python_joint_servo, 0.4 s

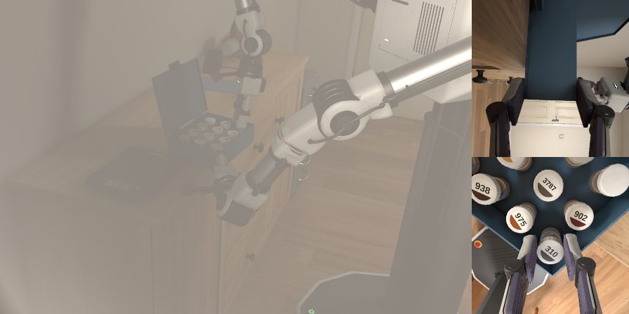R joints 120 30 136 -157 -30 138, 374 -341 73, 16 -2 -99, -12 -99 0, 29. L joints 66 -23 37 93 -78 -60, 493 -213 29, -21 -98 0, 0 0 100, 56. Torso joints 737. Camera 956 846 647, -39 -80 -46, -91 41 5
right.servo_j([2.097, 0.528, 2.375, -2.745, -0.529, 2.410])
right.gripper.move(0.029)
left.servo_j([1.156, -0.394, 0.644, 1.620, -1.359, -1.053])
left.gripper.move(0.056)
torso.move(0.737)

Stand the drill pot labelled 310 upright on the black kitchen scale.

right.servo_j([2.260, 0.580, 2.438, -2.504, -0.512, 2.167])
right.gripper.move(0.025)
left.servo_j([1.152, -0.394, 0.639, 1.622, -1.363, -1.055])
left.gripper.move(0.050)
